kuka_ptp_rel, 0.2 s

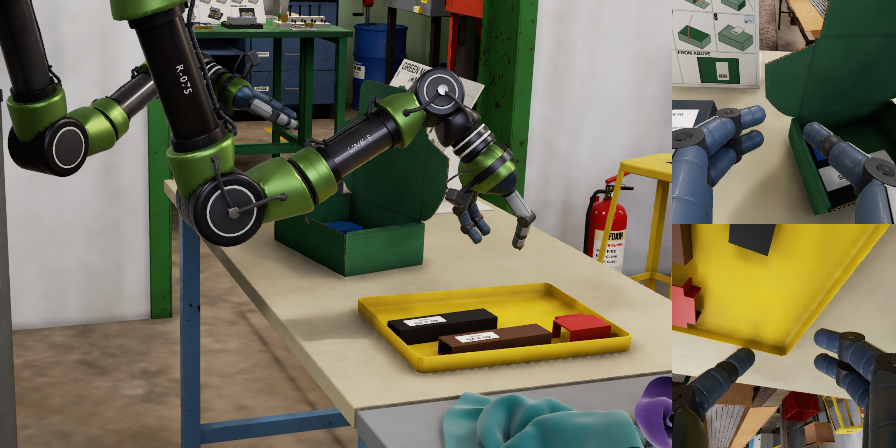R joints 15 11 108 -27 -82 -111, 592 -384 932, 39 8 -92, -17 99 1, 48, tips 0 -33 145, 12 33 146, -12 33 147. L joints 17 8 107 69 -96 44, 628 193 1010, 79 -39 -47, -44 -90 0, 32, tips 0 25 145, 12 -23 146, -12 -24 147. Torso joints 628. Base. Camera -621 -1474 1384, 61 74 -26, 78 -63 3

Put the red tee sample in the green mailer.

R: PTP_REL {A1 3.23, A2 3.44, A3 -5.33, A4 -3.03, A5 -0.46, A6 4.22}
L: GRIP(32.2)
